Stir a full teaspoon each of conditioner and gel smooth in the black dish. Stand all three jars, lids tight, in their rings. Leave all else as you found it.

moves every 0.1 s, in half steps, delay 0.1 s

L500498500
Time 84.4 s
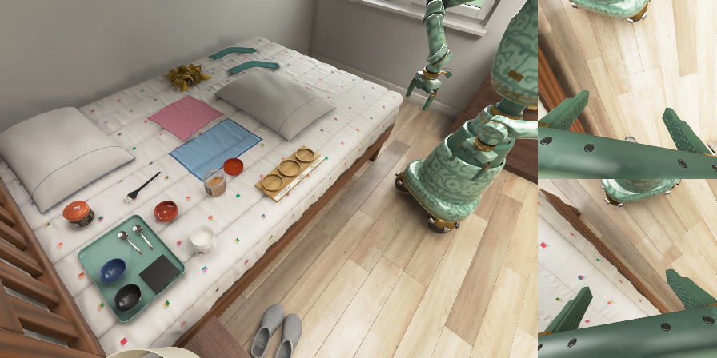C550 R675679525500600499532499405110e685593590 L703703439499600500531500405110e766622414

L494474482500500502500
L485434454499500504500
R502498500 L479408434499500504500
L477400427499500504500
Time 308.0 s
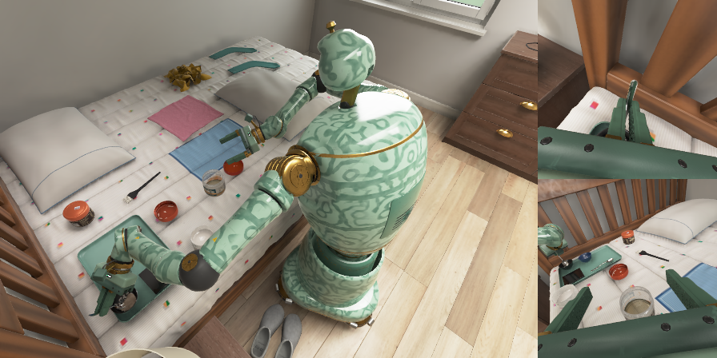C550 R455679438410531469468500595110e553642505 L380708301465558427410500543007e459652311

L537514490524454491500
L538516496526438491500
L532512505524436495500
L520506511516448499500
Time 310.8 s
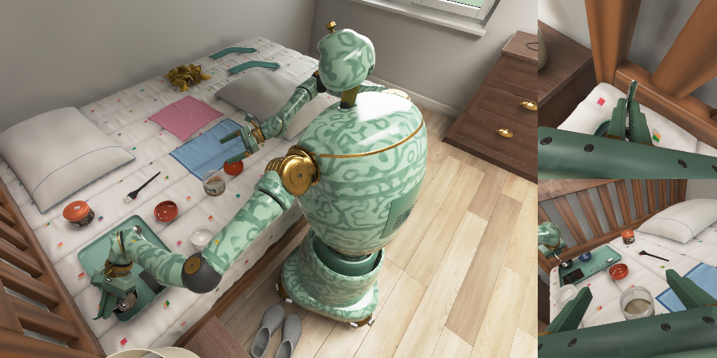C550 R455679438410531469468500595110e553642505 L383710300474566429406500534007e460652310

L536512506521440496500
L526510514517442498500
L505502515508460500500
L481496510504488501500e469492530
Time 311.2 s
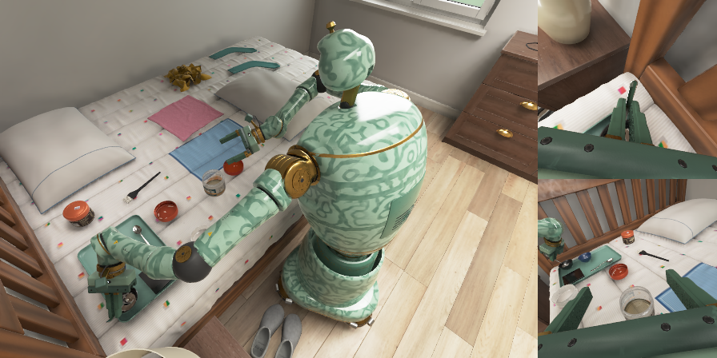C550 R455679438410531470468500595110e553642505 L389713302503575434400500495007e454651316

L460494497502522500500e488490510
L453494490494546501500e504490491
L456486497476562505500e522498474
L468478507463568510500e535506462
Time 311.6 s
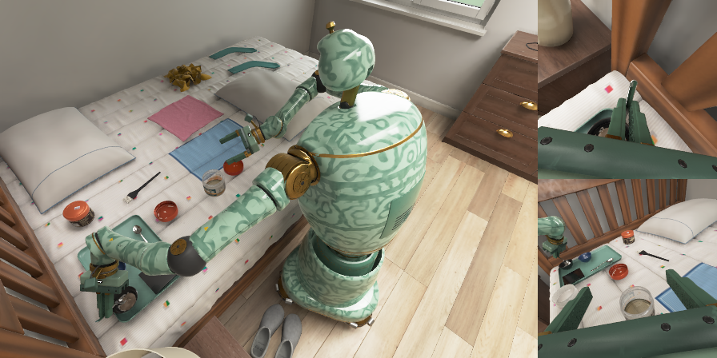C550 R455679438410531469468500595110e553642505 L381712301491573432401500513007e451649318

L486478507463564512500e549516453
L497482503471552512500
L502488500484528509500
L502492500493510505500
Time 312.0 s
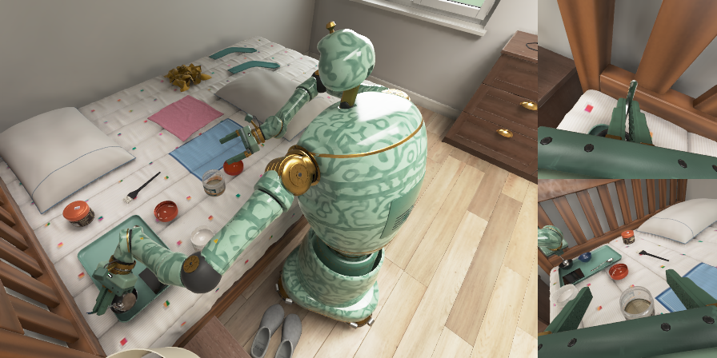C550 R455679438410531469468500595110e553642505 L378708302457554428415500552007e460652310

hold
L500498498
L503500497502500500500
L512504492507500495500
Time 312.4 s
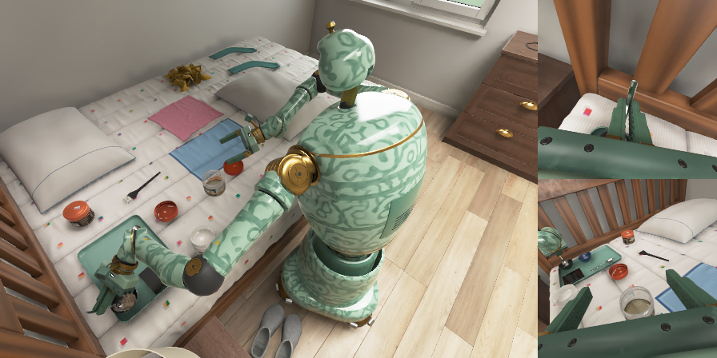C550 R455679438410531469468500595110e553642505 L378707302455553428415500553007e462652309

L521508486514494491500
L528510486521476488500
L533514489525456489500
L536516493526440491500
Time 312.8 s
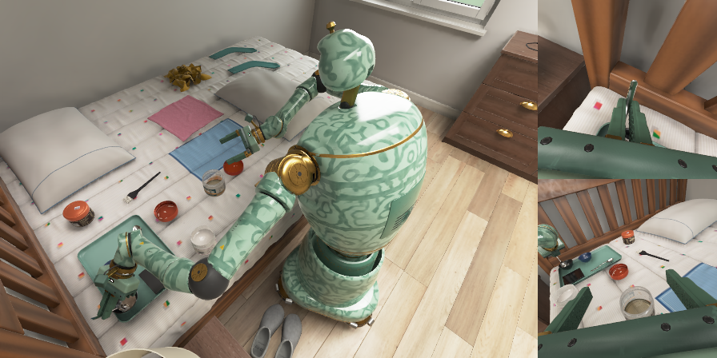C550 R455679438410531469468500595110e553642505 L383709300466564431410500543007e464654307

L539514500526434493500e461488530
L530506513517440496500e456472533
L518502522509452498500e451468538
L492498519
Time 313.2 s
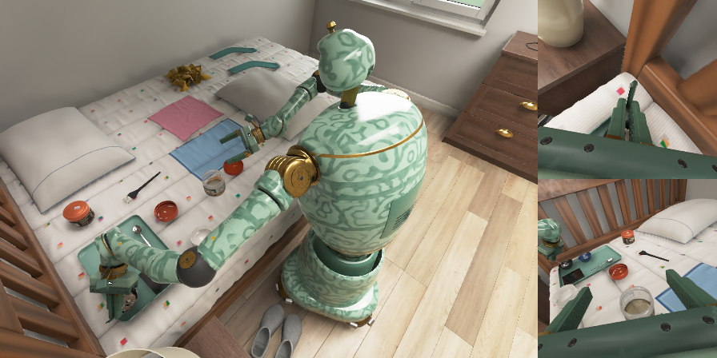C550 R455679438410531470468500595110e553642505 L390713302501575434400500498007e454650315

L471496510502498500500
L456496495502526500500
L450496485496548501500
L455486492476564507500e529504469
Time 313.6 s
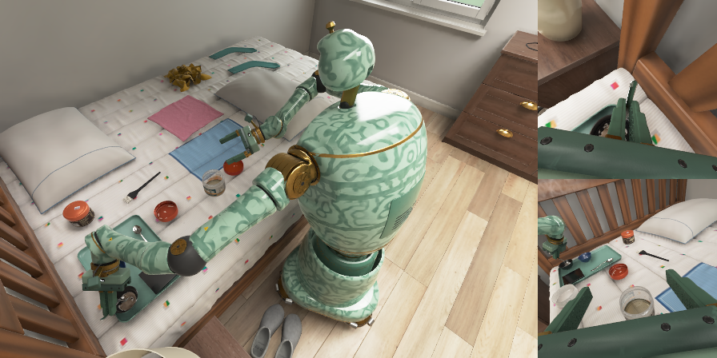C550 R455680438410531469468500595110e553642505 L383712302496576435400501507007e451649319

L466476507463572512500e544520458
L486476509462566516500
L502480502472552514500
L512492492490526506500
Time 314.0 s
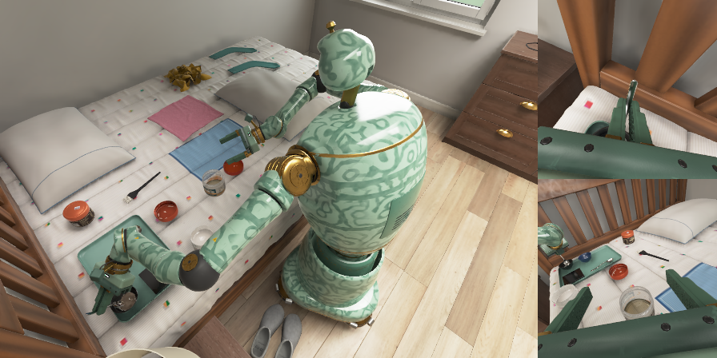C550 R455679438410531469468500595110e553642505 L378709303458558430414500551007e459652311

L520502484509502496500
L528510484521476488500
L534514485525454487500
L539516492527438489500
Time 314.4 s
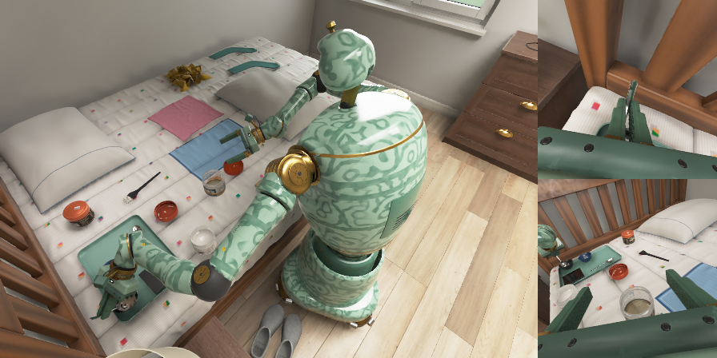C550 R455679438410531470468500595110e553642505 L383710300468567433409499542007e464655308

L539514500524434491500
L530506515515442495500e454476533
L514498521507454497500
L490496518
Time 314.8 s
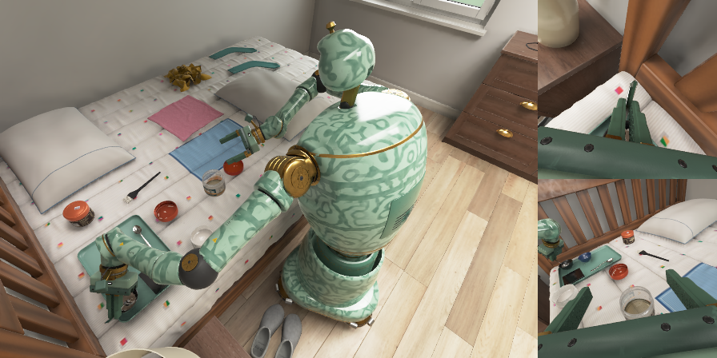C550 R455680438410531470468500595110e553642505 L389713302499576435400500502007e455651315

L467492509500502500500
L447484501500530502500
L439478497495552503500e511496488
L451468502471566510500e533516468
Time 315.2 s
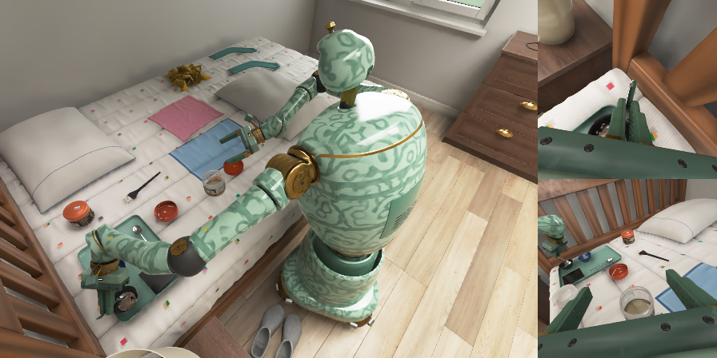C550 R455679438410531469468500595110e553642505 L381711303492575435401500513007e452649318

L472466506451570518500e551528456
L492476498459564520500
L508484490477550513500
L525490481493524505500
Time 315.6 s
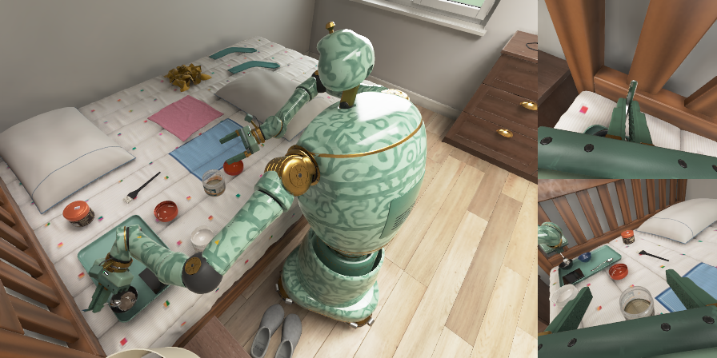C550 R455680438410531469468500595110e553642505 L376706303453555431417500556007e461653310

L535498481507498497500
L539510482519472488500
L540516486529452482500
L542518495534438485500
